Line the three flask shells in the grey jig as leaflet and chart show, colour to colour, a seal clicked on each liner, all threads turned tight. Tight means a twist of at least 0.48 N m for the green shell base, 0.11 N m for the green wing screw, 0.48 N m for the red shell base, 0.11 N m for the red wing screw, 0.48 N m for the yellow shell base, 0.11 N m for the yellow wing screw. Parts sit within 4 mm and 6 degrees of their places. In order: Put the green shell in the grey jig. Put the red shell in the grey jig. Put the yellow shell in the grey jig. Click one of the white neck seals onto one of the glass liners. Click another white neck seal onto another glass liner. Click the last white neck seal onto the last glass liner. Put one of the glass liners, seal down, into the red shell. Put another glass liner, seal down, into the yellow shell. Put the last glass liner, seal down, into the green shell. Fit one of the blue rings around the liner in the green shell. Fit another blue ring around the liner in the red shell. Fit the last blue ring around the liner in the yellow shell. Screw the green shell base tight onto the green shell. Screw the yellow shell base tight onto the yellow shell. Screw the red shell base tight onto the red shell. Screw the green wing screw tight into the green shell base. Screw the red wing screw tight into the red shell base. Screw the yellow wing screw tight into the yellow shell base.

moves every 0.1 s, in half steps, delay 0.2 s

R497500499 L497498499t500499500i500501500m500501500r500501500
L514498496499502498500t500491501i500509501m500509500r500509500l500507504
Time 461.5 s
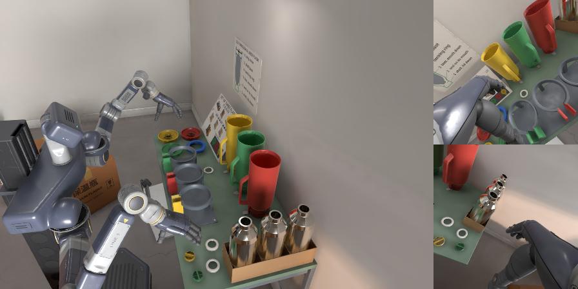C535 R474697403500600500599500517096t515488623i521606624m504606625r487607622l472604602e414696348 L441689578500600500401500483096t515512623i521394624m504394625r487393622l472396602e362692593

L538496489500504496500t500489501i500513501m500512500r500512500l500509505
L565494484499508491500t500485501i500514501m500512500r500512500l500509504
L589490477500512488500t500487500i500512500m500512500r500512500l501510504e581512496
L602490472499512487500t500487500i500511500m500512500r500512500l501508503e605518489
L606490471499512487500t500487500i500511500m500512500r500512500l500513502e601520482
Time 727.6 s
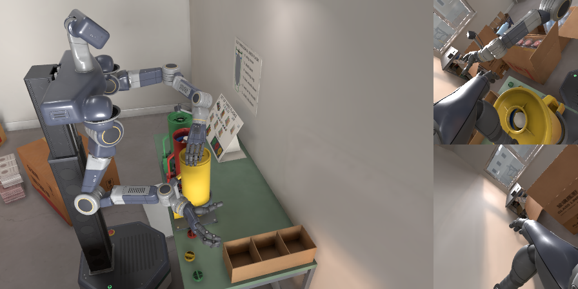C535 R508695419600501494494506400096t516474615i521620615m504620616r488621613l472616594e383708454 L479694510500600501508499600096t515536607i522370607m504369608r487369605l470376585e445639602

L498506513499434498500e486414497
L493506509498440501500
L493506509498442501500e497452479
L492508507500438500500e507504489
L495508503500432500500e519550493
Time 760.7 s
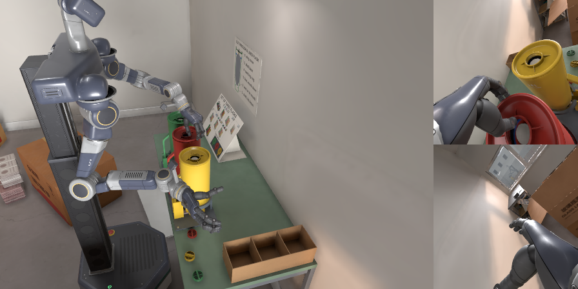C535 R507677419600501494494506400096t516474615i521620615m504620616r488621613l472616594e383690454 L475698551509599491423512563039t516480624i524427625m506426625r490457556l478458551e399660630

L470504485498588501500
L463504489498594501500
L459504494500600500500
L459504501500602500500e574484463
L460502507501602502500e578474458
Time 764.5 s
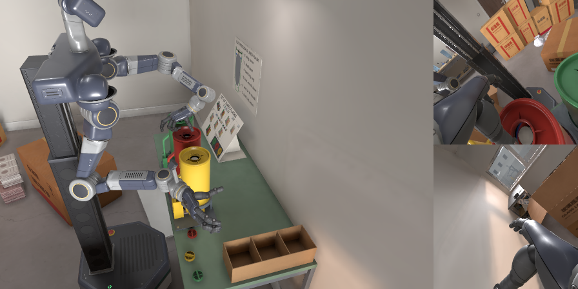C535 R508677419600501494494506400096t516474615i521620615m504620616r488621613l472616594e383690454 L455692556487599499598513517096t515530613i522376613m505378615r487431611l477452593e439629611

Lr501484492l500477484
Lt500501499r500492495l501492492
L500500496503484489500l500495494
L503500489504464475500
L513498487505438476500e467492546
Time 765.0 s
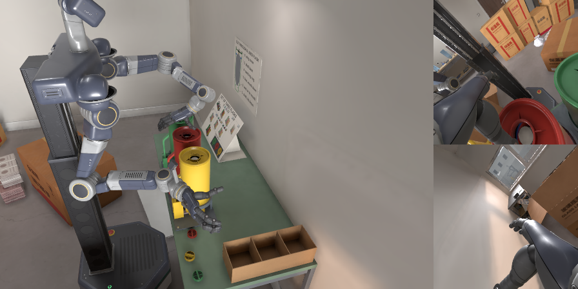C535 R508677419600501494494506400096t516474615i521620615m504620616r488621613l472616594e383690454 L455693556488599499598512518096t515536607i521370607m504370608r488370605l470377586e439629611

L522498487503416489500e462498546
L527502491499404498500e454508548
L530506496498400501500e446512551
L527508502500400500500e438508553
L521510511499400498500e435502551
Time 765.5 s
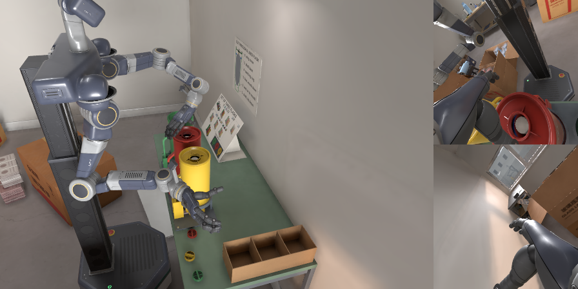C535 R507677419600501494494506400096t516474615i521620615m504620616r488621613l472616594e383690454 L461693552500600501563499578096t515536607i521370607m504370608r488370605l470376585e430628622

L514512515499400498500e430486551
L509512518499400498500e438470541
L502510515499416498500e456456528
L499506510499436498500e481442511
L498506508499448498500e499430498
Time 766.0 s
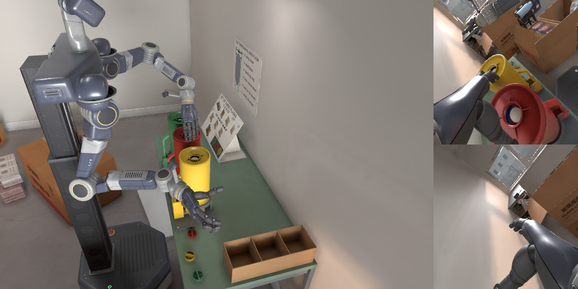C535 R507677419600501494494506400096t516474615i521620615m504620616r488621613l472616594e383690454 L466696556500600501475499597096t515536607i521370607m504370608r488370605l470376585e413625635

L496506509502450499500
L494504506500454500500e511450487
L493504500498458501500e495510503
L495504499500458500500
L498504501501458497500
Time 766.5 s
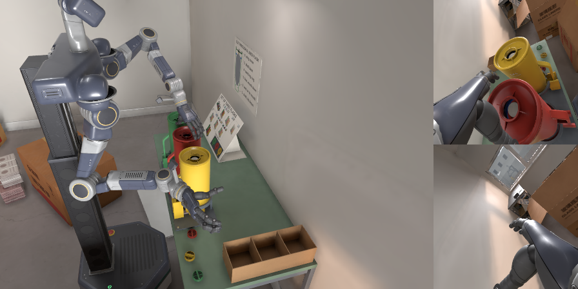C535 R508677419600501494494506400096t516474615i521620615m504620616r488621613l472616594e383690454 L466698558499600500433499574096t515536607i521370607m504370608r488370605l469376584e412608635

L501504502501456497500
L500506500500438500500
L502508499500416500500e513612478
L503506498502402499500e542606454
L503506498502400499500
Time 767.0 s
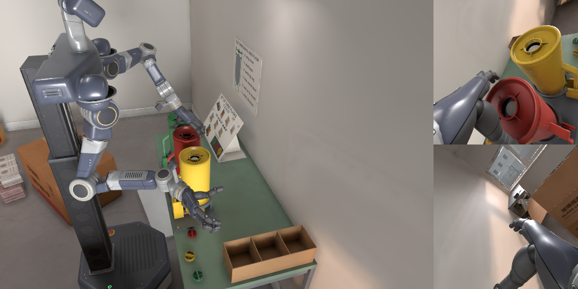C535 R507677419600501494494506400096t516474615i521620615m504620616r488621613l472616594e383690454 L465699558499600500406499533096t515536607i521370607m504370608r488370605l469376584e408627638

L499506498502416499500e557568436
L497506499502438499500t500497502i500503503m500502503r500502502l501503504
L497504499503466501500t500491508i500511509m500511509r500510509l502510511
L497502499503488501500t500488509i500512510m500512510r500511510
Lt500493506i500505504m500504503r500505504l501502502
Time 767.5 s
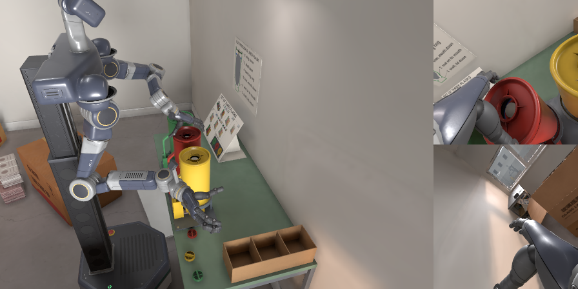C535 R508677419600501494494506400096t516474615i521620615m504620616r488621613l472616594e383690454 L466701558500600499408500460096t515535607i521372608m504371609r488371606l470377586e419649624

L498504501t501498500i500500498m500496495
Lm500495495l500497497
L498502501500502500500m500497497
L497502499500518500500t501493505i500503503m500502502r500503502l500503503
L497502499500538500500i500504503
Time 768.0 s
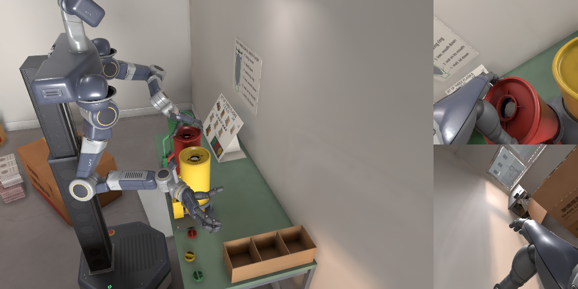C535 R507677419600501494494506400096t516474615i521620615m504620616r488621613l472616594e383690454 L466701558500600500409500458096t515534609i521375611m504374611r488378612l471382591e421651622

L497502502500564500500t499494504e461448551
L497502502500588500500t499496503r500501500
L494504501500598500500e449410556
L494504501500598500500t498496503
L497502502500578500500
